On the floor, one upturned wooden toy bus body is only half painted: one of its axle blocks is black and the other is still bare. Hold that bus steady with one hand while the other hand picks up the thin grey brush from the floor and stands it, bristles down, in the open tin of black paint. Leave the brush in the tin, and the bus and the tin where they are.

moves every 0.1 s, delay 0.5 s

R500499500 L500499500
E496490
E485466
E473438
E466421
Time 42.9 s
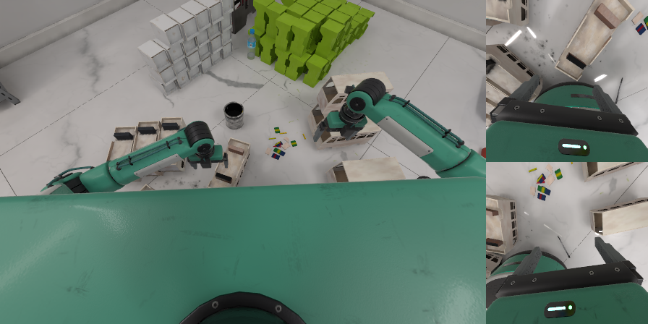C566 R585653344499600499600501504110e647603274 L472672325499600500600501505110e389624284 E497566

E469427
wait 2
R500499499
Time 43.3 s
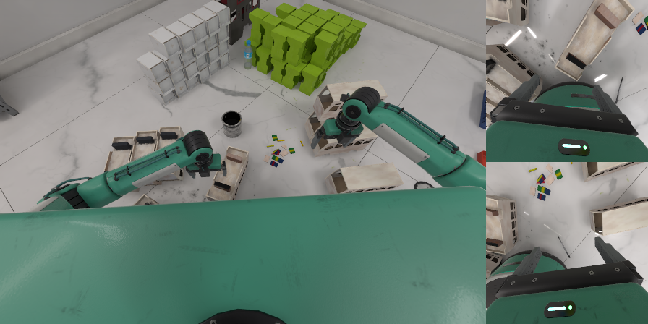C557 R578655346499600499599501511110e644605281 L466674321499600500599501512110e386627274 E494557

hold
hold
hold
hold
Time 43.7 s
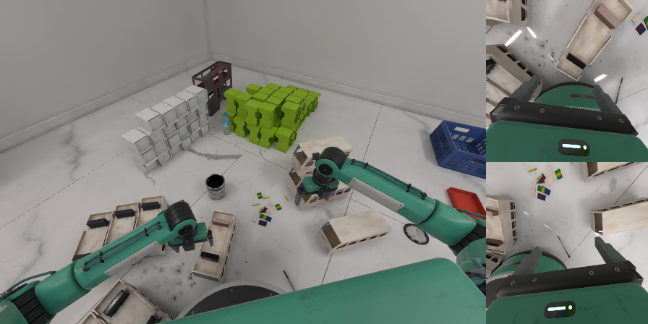C546 R568658350499600499598501520110e639608290 L459678314499600500598501520110e383630261 E489545

R495505489497498499460 L499492502502503500460
R490512477494496498460 L498483506503506499460
R486518469492494497460 L497478510505508499460
R486522465491493497460 L497477513505509499460
R485524463491494497471 L496476514506510500465
R486524462490494496500 L496475515506510500500
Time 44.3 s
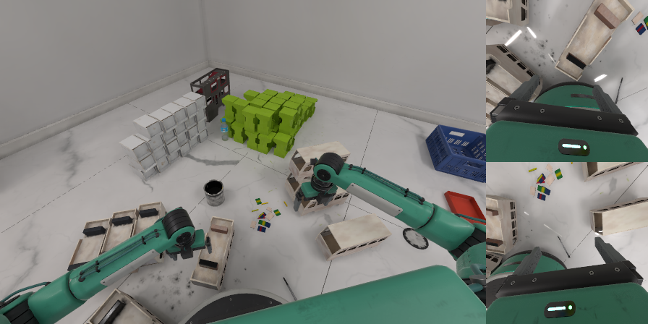C545 R567659348500600497598501521109e639609291 L458677314499600500598500519096e383630261 E489545

R486523462490494496500 L495476515506510500500
R488521465490495496500 L496478513505509500500
R490520467491496497500 L496478512504509500500
R491519470491496497500e491509501 L497479512504509500500
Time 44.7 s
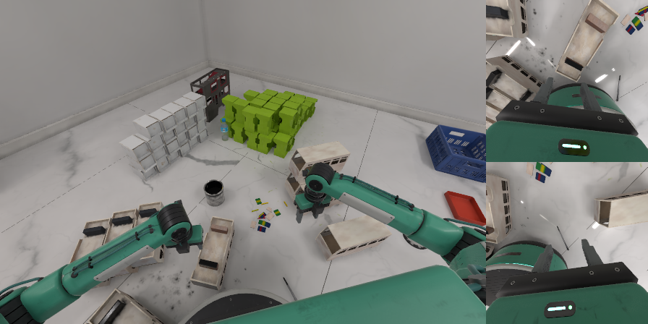C545 R562667336504599487596500529040e635614290 L457669319501600507600498508034e380625264 E489545

R493517474492496497500e493503507 L497481511505509500500
R494515478493497497500e493503506 L497485509505509501500
R497509486495498498500 L498491505
L500496501501502500500
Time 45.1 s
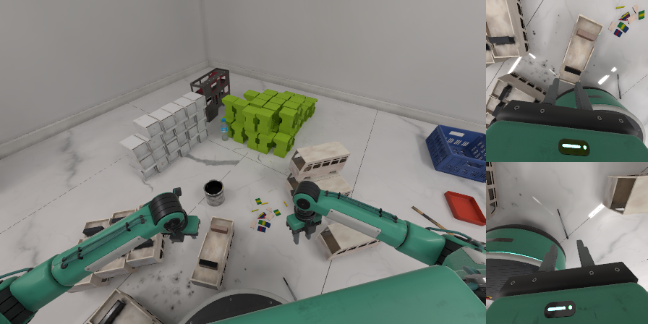C545 R556678319512595472593499537040e630621288 L455658325503599515600499492032e377621267 E489545

R500499499
hold
hold
hold
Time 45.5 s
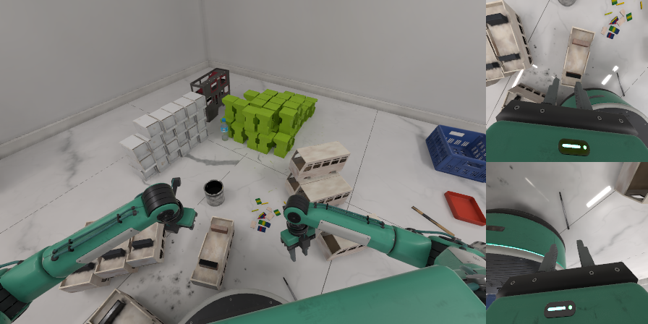C545 R554684310517591463591500541040e627623290 L454652329504598520598500481032e375617270 E489545

R500500500 L500501500
R500504500e500505500 L500504500e499503501
R500509500e500511500 L500509500e499509502
R500514500e500516500 L500513500e500515501
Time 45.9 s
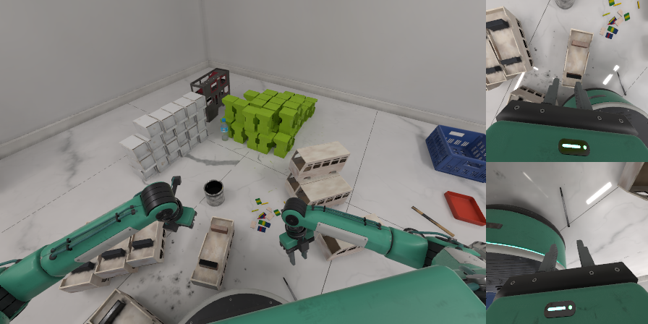C545 R554684310517591463591500542040e627623290 L454652329504598520598500480032e375617269 E489545

R500518500e500519500 L500518499e500519500
R500523500e500522500 L500523499e500522499
R500527499e499523499 L500527499e500524498
R500524500e499522499 L500524500e500523499
R499520500e500521500 L500520500e500521500
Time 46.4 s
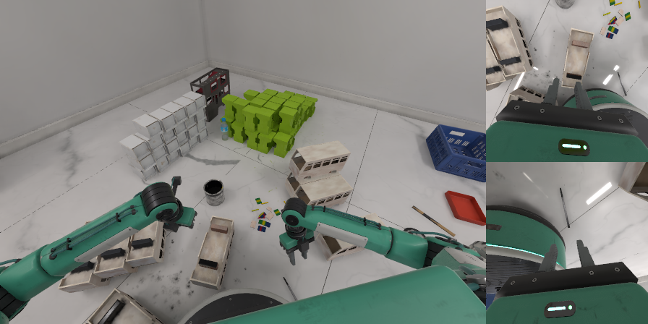C545 R554684310517591463591500542040e627624290 L454652329504598520598500481032e375617270 E489545

R499520500e500521500 L500519500e500521500
R500519499e500521500 L500519499e500521500
R500519499e500521500 L500520499e500521500
R500521500e500521500 L500521500e500521500
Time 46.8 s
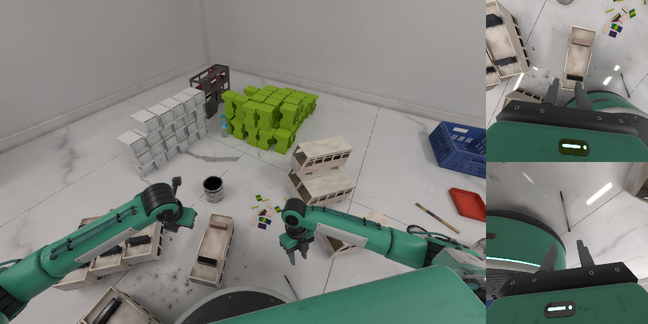C545 R554686310517591463591500542040e627623290 L455653329504598520598500481032e375617269 E489545

R500521500e500521500 L499520500e500521500
R500519500e500521500 L500519500e500521501
R500519500e500521500 L500520499e500521500
R500520500e500521500 L500520499e500521500
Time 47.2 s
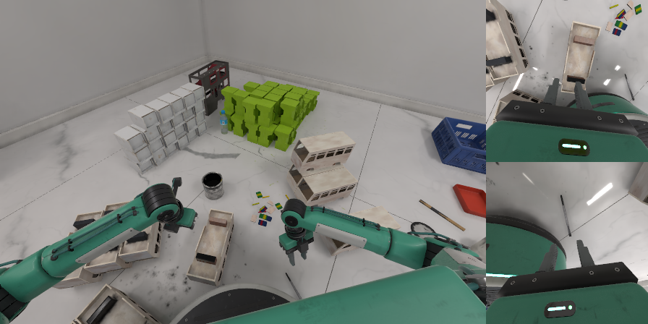C545 R554686310517591463591500542040e627623290 L455653329504598520598500480032e375617269 E489545

R500521500e500521500 L500520500e500521500
R500519500e500520500 L500518500e500520501
R500519500e500520500 L500519500e500520500
R500519500e500520500 L500520500e500520500
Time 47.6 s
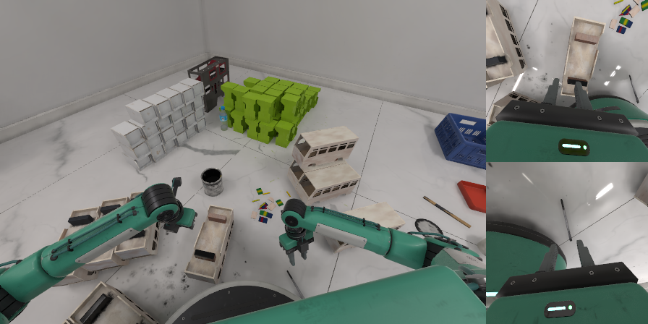C545 R554686310517591463591500542040e627623290 L455653329504598520598500481032e375617269 E489545

R500519499e500520500 L500520500e500520500
R499520499e500521500 L500519499e500521500
R500519500e500521500 L500519499e500521500
R500519500e500521500 L500519500e500521500
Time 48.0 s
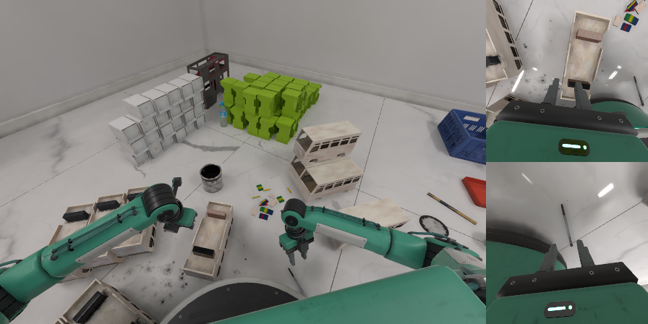C545 R554686310517591463591500542040e627624290 L455653329504598520598500481032e375618269 E489545

R500519500e500521500 L500519500e500521500
R500518500e501520500 L500518500e500520501
R500514500e501519501 L500514500e500519502
R500509500e501513501 L500509500e500513502
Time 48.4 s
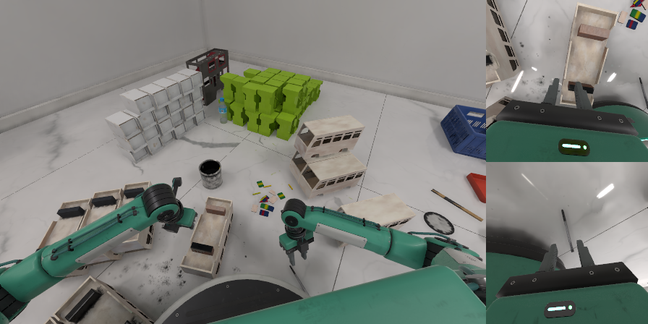C545 R554686310517591463591500542040e627624290 L455653329504598520598500480032e375618269 E489545

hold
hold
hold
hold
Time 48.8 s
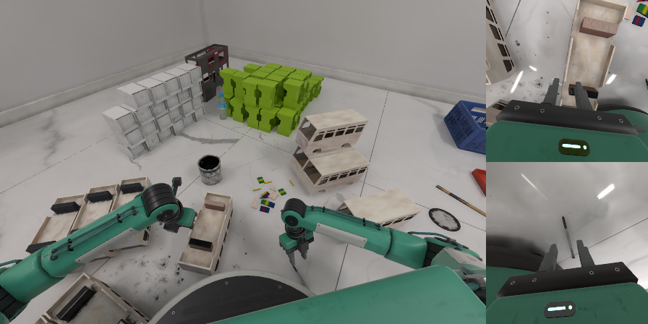C545 R554685310517591463591500542040e627624290 L455653329504598520598500481032e375618270 E489545

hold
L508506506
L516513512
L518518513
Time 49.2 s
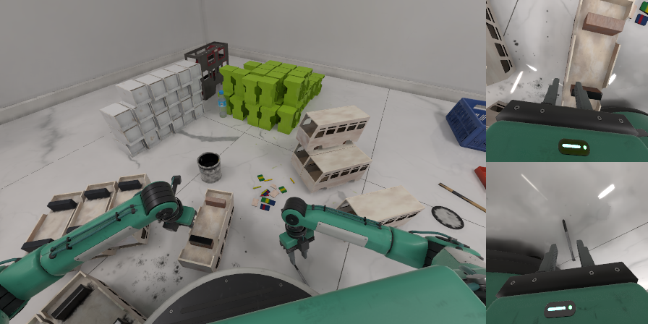C545 R554684310517591463591500542040e627623290 L455652329504598520598500481032e375616270 E489545

L514520511
L509520508
L505519505
L502517503
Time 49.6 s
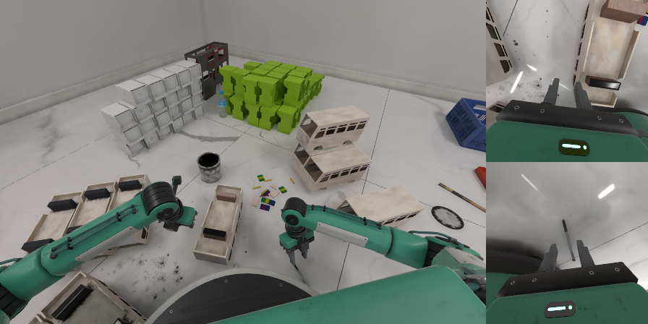C545 R554684310517591463591500542040e627623290 L458654332504598520598500481032e378618272 E489545

L501514502
L501513501
L500513501
hold
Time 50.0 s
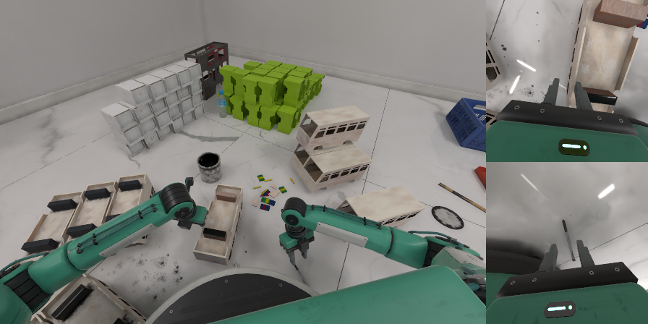C545 R554684310517591463591500542040e627623290 L462662335504598520598500481032e383622274 E489545

hold
L500499501
L501486501
L505482503501499501500
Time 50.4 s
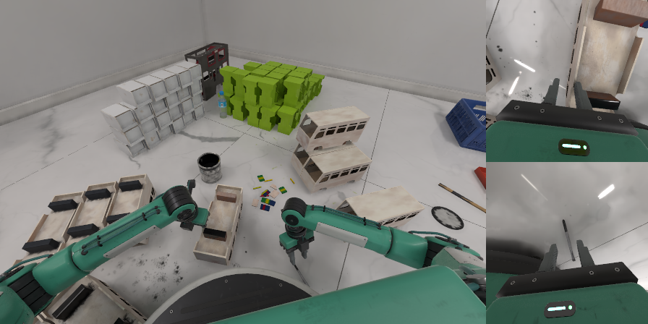C545 R554685310517591463591500542040e627623291 L462664336505598520598499480031e383622274 E489545

L507488504
L508498504501499500500
L508503503501499500500
L506503502
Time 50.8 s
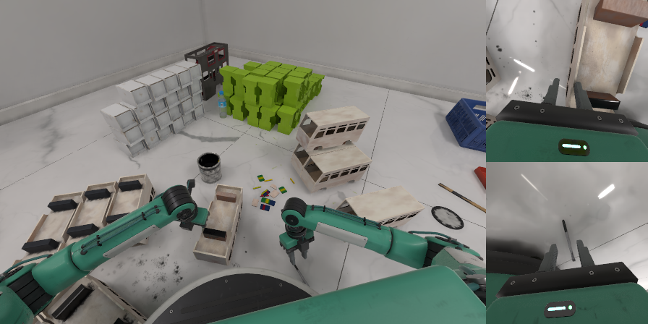C545 R554684310517591463591500542040e627623290 L462663336505598519598499480032e383622274 E489545

hold
hold
hold
L500507500
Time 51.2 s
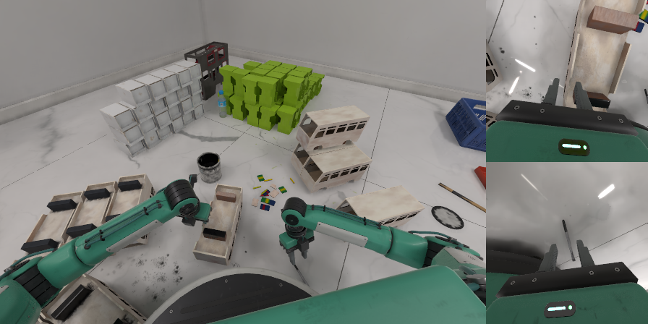C545 R554684310517591463591500542040e627623290 L465659337504598520598500481032e386622277 E489545

L500515501
L501517501
L501513502
L500507501
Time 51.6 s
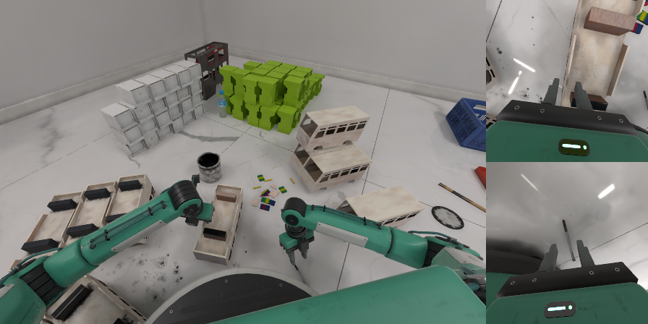C545 R554684310517591463591500542040e627623290 L466660338504598521598500482032e387622277 E489545

hold
hold
hold
hold
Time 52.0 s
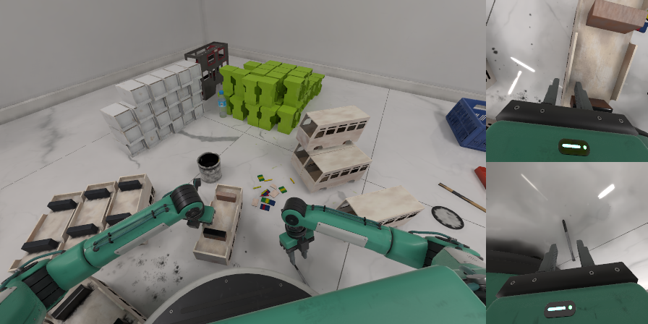C545 R554684310517591463591500542040e627623290 L467666339504598521598500482032e388624276 E489545

hold
L500499500
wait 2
R503511494500499500500 L501499500500500500468
R506522488
R507526486500499501500 L500499500
R506525488
R505522491500499500500
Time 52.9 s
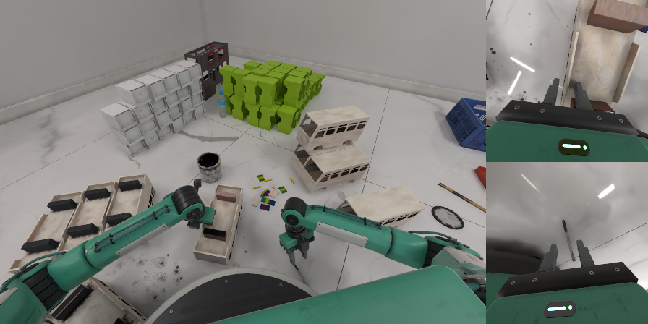C545 R554685310517591463591500542040e627623290 L466667339504598521598500482031e388624276 E489545

R504518492
R503514494
R502511495 L500499500500500500500
R501507497
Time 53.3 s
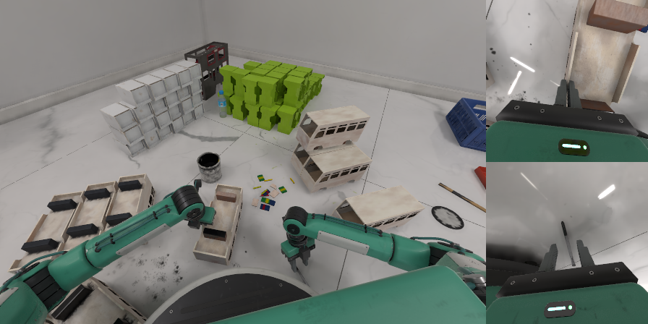C545 R556694305517591463590501543040e629624286 L467667339504598521598500482004e388624276 E489545

hold
hold
R501503498500500500460
R501500498
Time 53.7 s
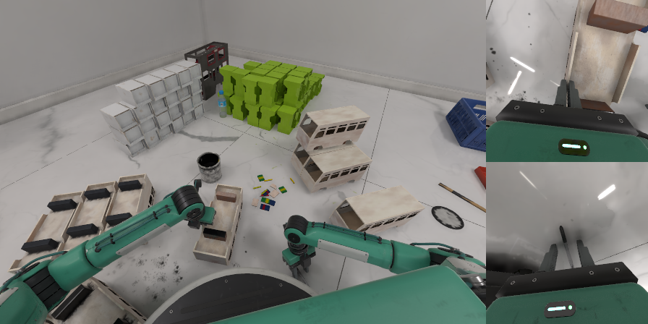C545 R558700302517591463590501543040e629625284 L467667339504598521598500482004e388624276 E489545

hold
R501500499
hold
hold
R498490504502500500500
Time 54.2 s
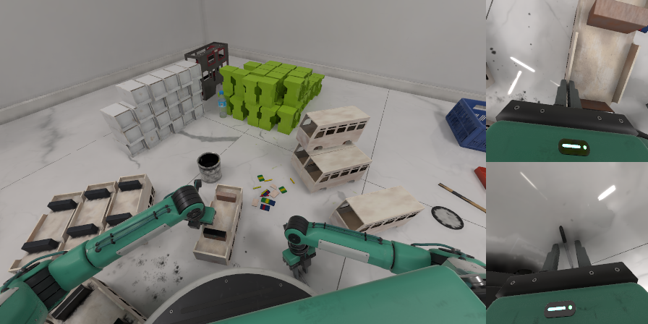C545 R558700302517591463590501544008e629625284 L467667339504598521598500482004e388624276 E489545

R496480510503500500500
R494470518505499501500
R493465524507499502500
R491461532510499502500
R490461538513499502500
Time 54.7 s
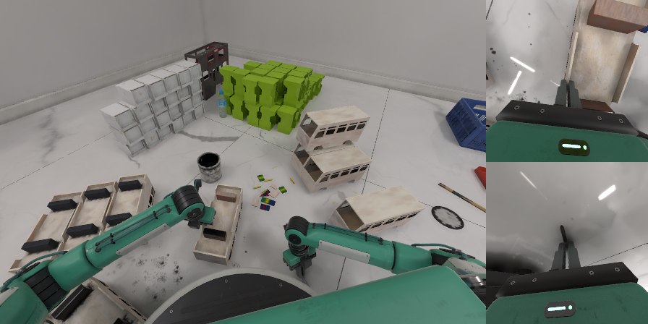C545 R557698303517592465590500544007e629624284 L467667339504598521598500482004e388624276 E489545

R488463543515498502500
R486465545515498502500
R482467547516498503500
R480469548516498504500
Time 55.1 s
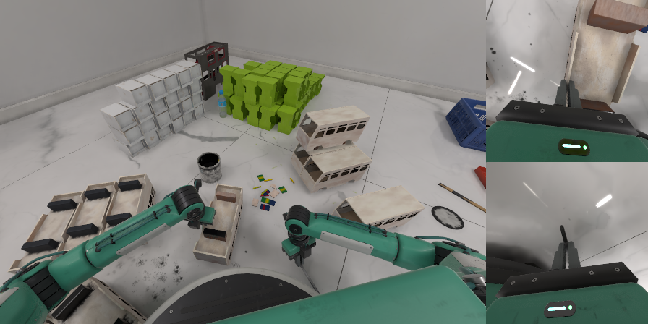C545 R554683314515596476589497545007e630621288 L467667339504598521598500482004e388624276 E489545

R478471548516498504500
R476472547516499504500
R473473547516499505500
R471474547515498506500
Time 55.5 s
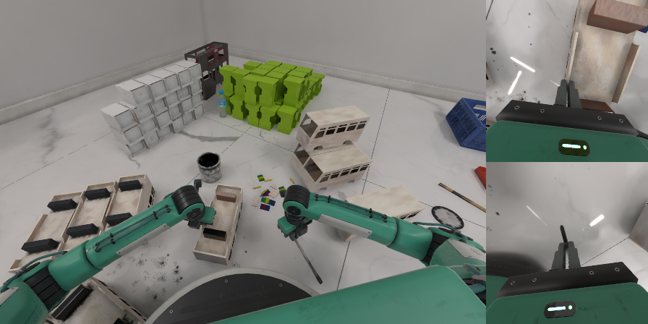C545 R549671331512599495589491546007e627619296 L467667339504598521598500482004e388624276 E489545

R470475545514498506500
R469475544514498506500e479497521
R467476543514498506500 Le498498502
R465476542513498506500
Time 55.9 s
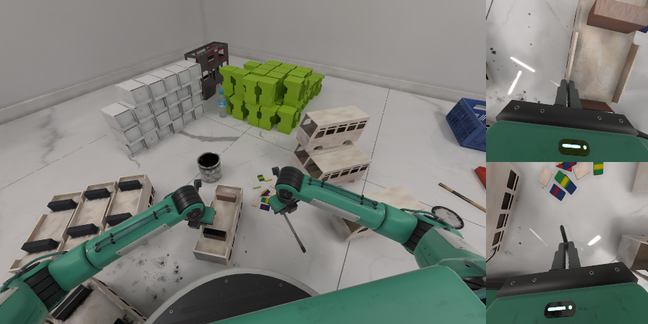C545 R537658354505598521588486545007e620618305 L467667339504598521598500482004e388624276 E489545

R464477541512498507500
R463477540512498507500
R462477540511497507500
R461478538511497507500
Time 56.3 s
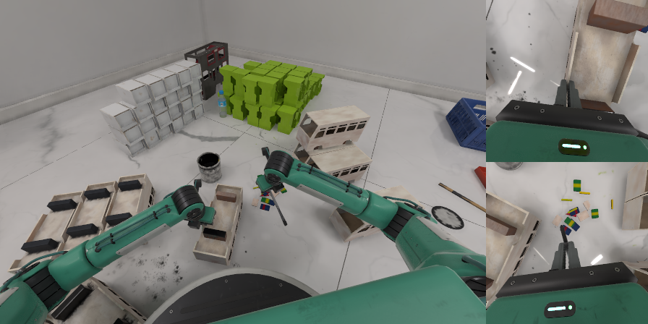C545 R525649370497593537588485545007e610617314 L467666339504598521598500482004e388624276 E489545

R460479538510498508500
R459480537510498508500e469494515
R459480536509497508500
R458480535509497508500
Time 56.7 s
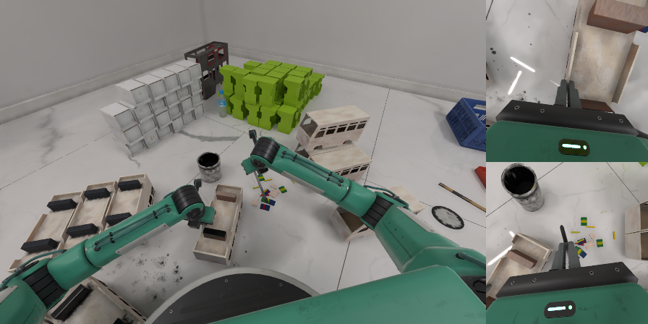C545 R510640388487585551588486545007e598617322 L467666339504598521598500482004e388623276 E489545

R456481535508497508500
R456482534508497508500
R457484533507497508500
R458486531507497508500
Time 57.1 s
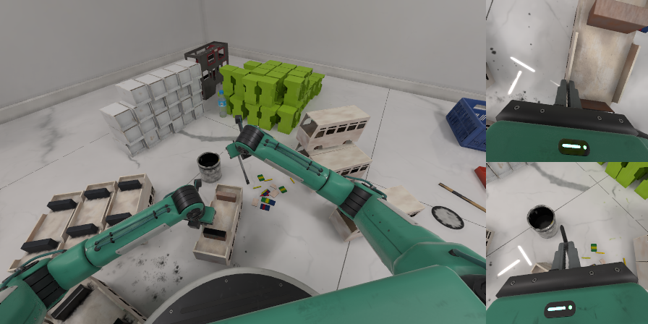C545 R490630406475574563588490547007e585614328 L467667339504598521598500482004e388623276 E489545

R461489528506498508500
R465493525505498507500
R469500523503498505500
R475505519502499504500
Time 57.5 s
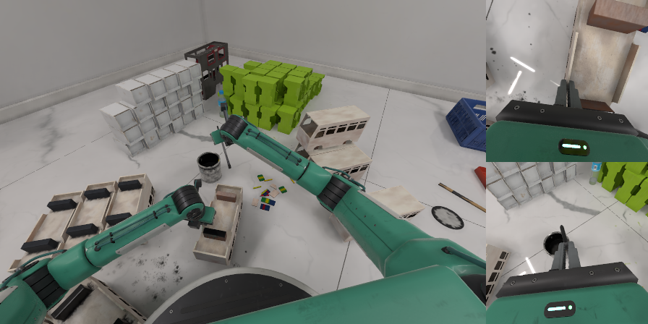C545 R474624418466565568587495549007e569611333 L467667338504598521598500482004e388623276 E489545

R486505511
R496502503501500501500
hold
hold
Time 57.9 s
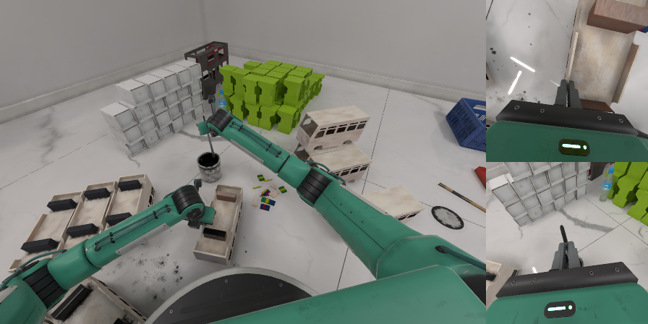C545 R458622431457556571586499552007e555607335 L467667338504598521598500482004e388623276 E489545

R500511501
R499523502e497504497
R499531502
R499529501
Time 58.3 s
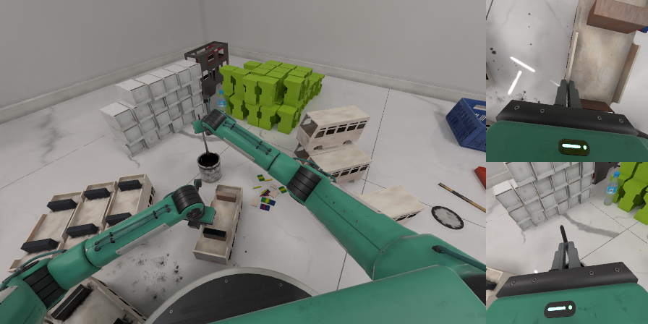C545 R455622432457555572586500552007e550606335 L467667338504598521598500482004e388623276 E489545

R499528501
R499526501
R499523501
R500520500
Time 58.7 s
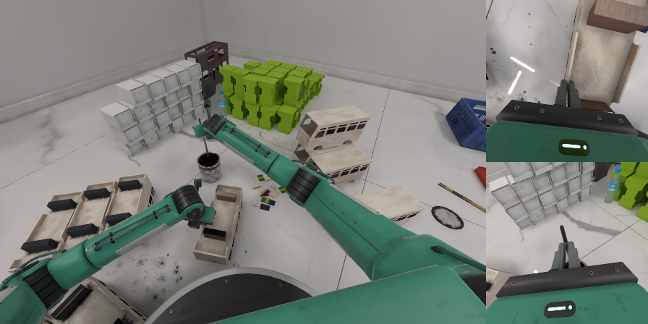C545 R455632433457555572586500552007e550607334 L467667338504598521598500482004e388623276 E489545

R500511499
R500503499
hold
hold
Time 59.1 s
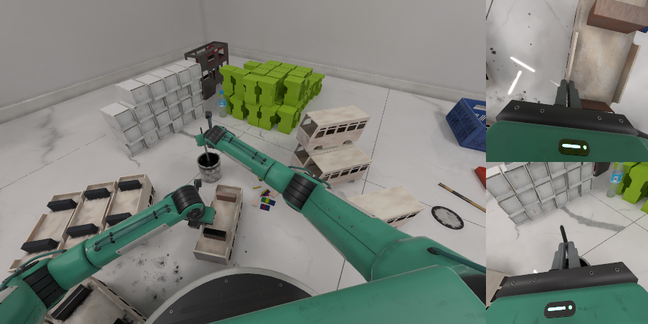C545 R455642434457555572586500552007e547610331 L467667338504598521598500482004e388623276 E489545

hold
hold
hold
R501497500
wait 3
